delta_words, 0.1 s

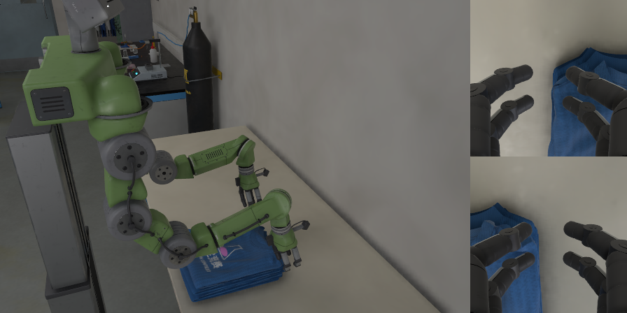R 165 864 947, 19 97 15, 34 8 -94, 32, tips 18 -24 147, 18 24 147, -18 24 146, -18 -24 147. L 60 863 1257, 13 99 -6, 34 -10 -93, 33, tips 18 25 146, 18 -24 146, -18 -24 146, -18 24 147. Base. Camera 982, 0 46 89, 100 0 0

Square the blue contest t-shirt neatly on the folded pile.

R left 1 up 17 away 11 tipnear 1 tipleft 2 open 10t500493500i500507500m500507500r500493500 L right 4 up 17 near 9 tipaway 1 tipleft 1 open 11t500507500i500492500m500492500r500508500 B500500500
